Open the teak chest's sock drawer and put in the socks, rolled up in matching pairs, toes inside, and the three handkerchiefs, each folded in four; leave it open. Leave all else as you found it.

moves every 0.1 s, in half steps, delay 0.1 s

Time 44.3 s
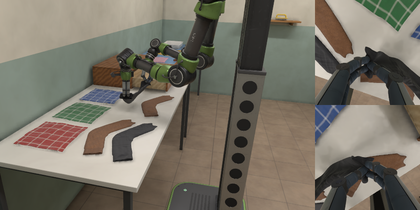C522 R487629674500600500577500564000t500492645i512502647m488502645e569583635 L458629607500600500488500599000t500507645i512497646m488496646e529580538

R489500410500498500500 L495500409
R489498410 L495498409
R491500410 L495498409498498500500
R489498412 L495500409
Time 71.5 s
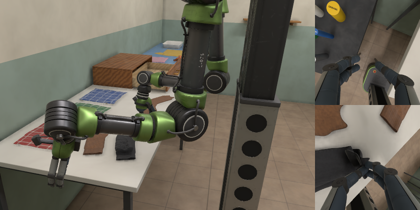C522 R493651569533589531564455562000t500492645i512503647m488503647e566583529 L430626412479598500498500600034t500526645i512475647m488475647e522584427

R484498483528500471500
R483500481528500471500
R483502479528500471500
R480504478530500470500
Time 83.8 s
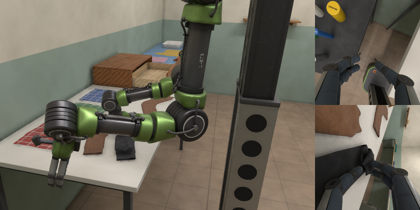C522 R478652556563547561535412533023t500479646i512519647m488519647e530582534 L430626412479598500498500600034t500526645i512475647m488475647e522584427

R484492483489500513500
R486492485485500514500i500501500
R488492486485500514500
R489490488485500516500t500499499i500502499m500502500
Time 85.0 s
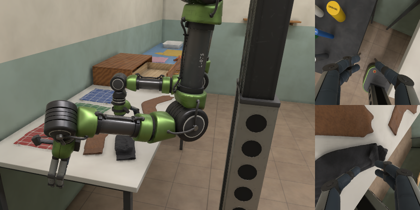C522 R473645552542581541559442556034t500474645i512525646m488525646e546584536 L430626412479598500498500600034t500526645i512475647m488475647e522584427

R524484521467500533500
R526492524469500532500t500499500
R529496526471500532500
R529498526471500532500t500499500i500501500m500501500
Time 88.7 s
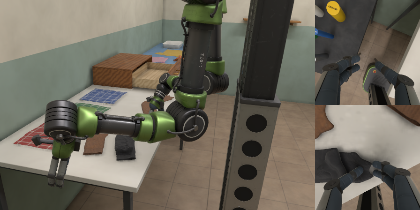C522 R500659577496600496573506569015t500485643i512517645m488517645e560582521 L430626412479598500498500600034t500526645i512475647m488475647e522584427

R497498497t500522488i500481492m500481492
R497498497t500516492i500484494m500485494
R497498497t500513494m500489496
R497498497i500484494
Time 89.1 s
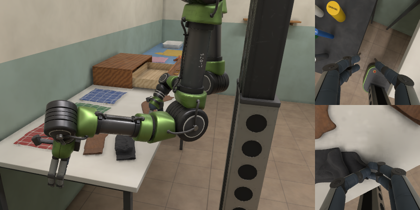C522 R500659576495600495572507569000t500499637i512509643m488504641e560582521 L430626412479598500498500600034t500526645i512475647m488475647e522584427

R497498495502500500500t500514493i500483493m500489495
R499498494503500497500i500482492m500488495
R499498494t500515492
R499498496503500495500i500481491m500488494
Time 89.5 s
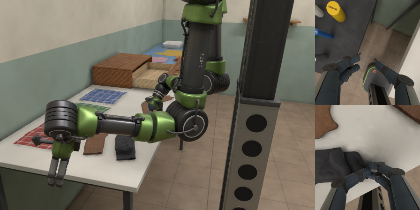C522 R499659575496600496572506569000t500499638i512509644m488503642e561582521 L430626412479598500498500600034t500526645i512475647m488475647e522584427

R497498497505500495500t500516491m500487494
R495498495511500487500i500480491
R494498493516500482500
R495498495515500484500t500516490m500487493
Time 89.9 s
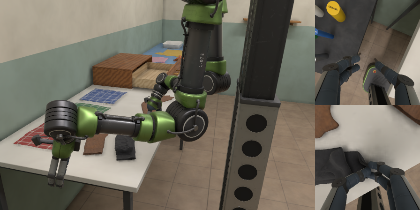C522 R498659575501600500573499569000t500499639i512510644m488503642e562582521 L430626412479598500498500600034t500526645i512475647m488475647e522584427

Ri500479490
R502498500t500517490m500486493
hold
hold
Rm500486492
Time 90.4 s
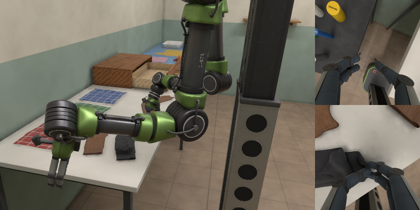C522 R498658574506600505572492569000t500500639i512509645m488502643e564582522 L430626412479598500498500600034t500526645i512475647m488475647e522584427

R500496498502500500500t500517489i500478489
R497490497507500496500
R494482493512500491500
R491476490517500484500
R488472486520500479500
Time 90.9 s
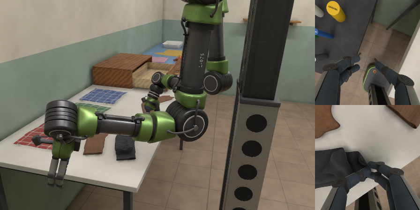C522 R497657574508599509572488568000t500500639i512509645m488502643e565582522 L430626412479598500498500600034t500526645i512475647m488475647e522584427

R486470483523500474500
R483472481524500474500
R481472480526500473500
R478476478526500473500
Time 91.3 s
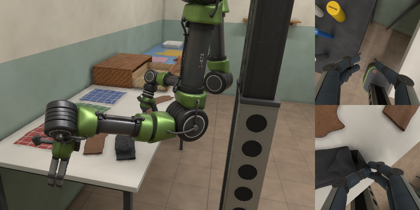C522 R495653572522595521569470566000t500500639i512509645m488502643e567582526 L430626412479598500498500600034t500526645i512475647m488475647e522584427

R478480478526500473500
R478488477526500471500
R476494477526500473500
R474500476526500471500
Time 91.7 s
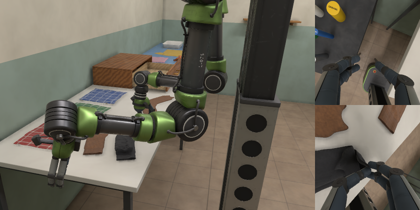C522 R492649569536586535563449559000t500500639i512509645m488502643e563583531 L430626412479598500498500600034t500526645i512475647m488475647e522584427

R474502476526500473500
R471504474526500473500
R469506473526500473500
R468510471524500474500
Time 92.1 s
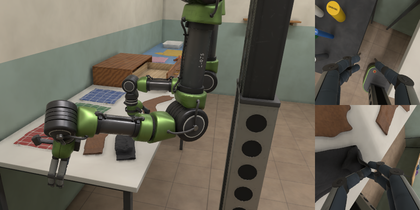C522 R487649565550573547553431550000t500500639i512509645m488502643e554584535 L430626412479598500498500600034t500526645i512475647m488475647e522584427

R468514471521500476500
R473518474518500481500
R479518480513500487500
R487512487508500492500
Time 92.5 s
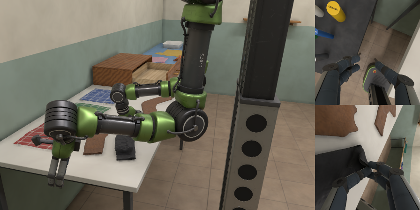C522 R482651560559558556542418540000t500500639i512509645m488502643e540583536 L430626412479598500498500600034t500526645i512475647m488475647e522584427

R494506493
hold
hold
hold
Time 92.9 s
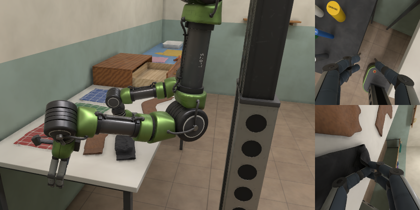C522 R480653558561553558539415537000t500500639i512509645m488502643e535583535 L430626412479598500498500600034t500526645i512475647m488475647e522584427

hold
R497504497492500508500
R494506493485500516500t500516491i500480490m500488493
R494504493482500521500t500513493i500482492m500490495
R497498495482500519500t500512494i500484493m500491496
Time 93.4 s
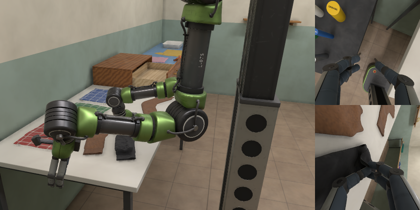C522 R479653558559557557542418540000t500500639i512509645m488502643e537583535 L430626412479598500498500600034t500526645i512475647m488475647e522584427

R499496496483500516500t500507497i500487495m500495498
R500494498483500516500t500496503i500496499m500503501
R500496498480500521500t500488505i500502501m500509503
R500496498474500529500t500485506i500505501m500510503
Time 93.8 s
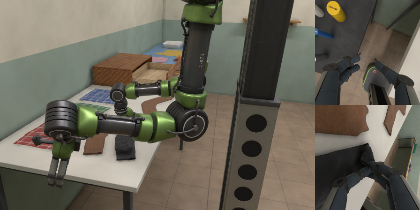C522 R479653557553569550550427547000t500499640i512509646m488504644e542584536 L431626412479598500498500600034t500526645i512475647m488475647e522584427

R500498498469500532500t500485505
R500498498469500534500t500493502i500504500m500505501
R500498500471500532500t500498500
R500498500474500529500m500502500
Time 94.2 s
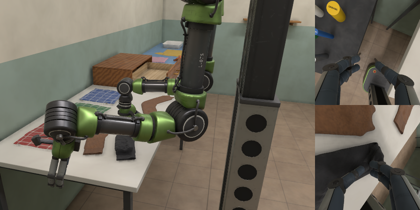C522 R478653556540584538561445558013t500484646i512514647m488513647e551584536 L430626412479598500498500600034t500526645i512475647m488475647e522584427

R500500500477500524500i500501500
R502502500477500524500i500501500
R502502500477500524500t500499500m500501500
R502502501477500524500i500501500m500501500
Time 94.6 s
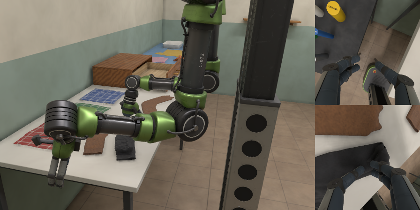C522 R477654556526593525567464565013t500484646i512515646m488515647e558584534 L430626412479598500498500600034t500526645i512475647m488475647e522584427

R502500501479500524500
R502502501479500524500i500501500m500501500
R502502501479500524500
R502502501477500524500t500499500i500501500m500501500
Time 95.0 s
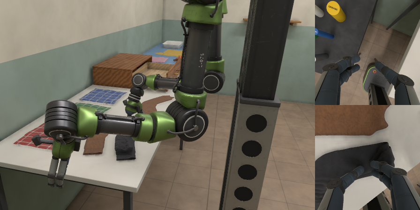C522 R477654556513598512571482568015t500483646i512516647m488516647e563583531 L431626412479598500498500600034t500526645i512475647m488475647e522584427

R502502501477500524500
R504502501478500522500i500501500m500501500
R504496501485500516500
R504488501t500499500i500501500m500501500
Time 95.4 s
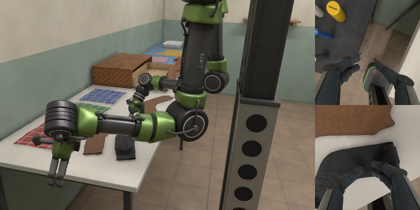C522 R477655555499600499572501569017t500482646i512516647m488516647e565583528 L430626412479598500498500600034t500526645i512475647m488475647e522584427

R502482501
R502478501t500498500i500502500m500502500
R507476504498500500500
R512476507497500503500t500498500i500502500m500502500
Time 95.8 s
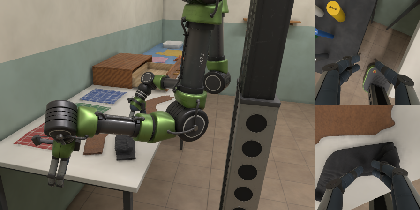C522 R477652556495600496572506569019t500481646i512517647m488517647e565583527 L430626412479598500498500600034t500526645i512475647m488475647e522584427

R515476511497500505500
R513476513495500505500t500498500i500502500m500502500
R513474513495500505500
R513474513495500505500t500497500i500503500m500503500
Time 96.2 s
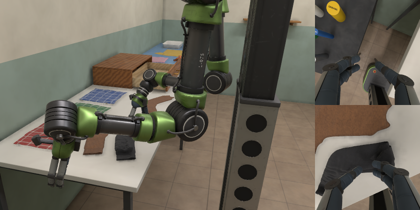C522 R479648557493600494572509569023t500479646i512519647m488519647e566582526 L430626412479598500498500600034t500526645i512475647m488475647e522584427

R518480516495500505500i500503500m500503500
R524486521495500505500t500497500i500503500m500503500
R528488524495500505500t500497500i500503500m500503500
R528490522
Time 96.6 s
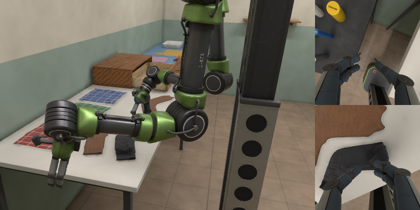C522 R481645560490599491572514569029t500477646i512522647m488522647e566582524 L430626412479598500498500600034t500526645i512475647m488475647e522584427

R520492516497500503500i500502500
hold
hold
hold
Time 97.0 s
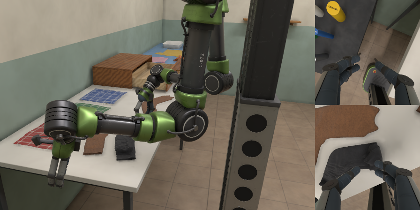C522 R484643562488599489571516568033t500474646i512525647m488524647e566582522 L430626412479598500498500600034t500526645i512475647m488475647e522584427

hold
R508512506t500499500m500501500
R512524514499500502500i500501500
R515534521
R516536523m500501500
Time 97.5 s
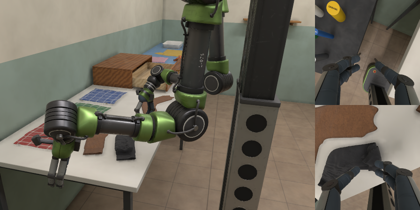C522 R485645563488599488571517568034t500474646i512525647m488525647e565582522 L430626412479598500498500600034t500526645i512475647m488475647e522584427

R518536522499500502500
R517534521497500503500
R514532515497500505500
R510530508497500505500i500499500
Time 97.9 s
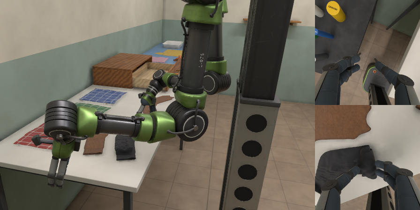C522 R488651567486598487571519568035t500473646i512526647m488526647e563582522 L430626412479598500498500600034t500526645i512475647m488475647e522584427

R507530504497500505500
R505528503497500503500t500502500m500498500
R502520501497500503500t500506498i500497499m500496499
R500510500497500503500t500504500i500497500
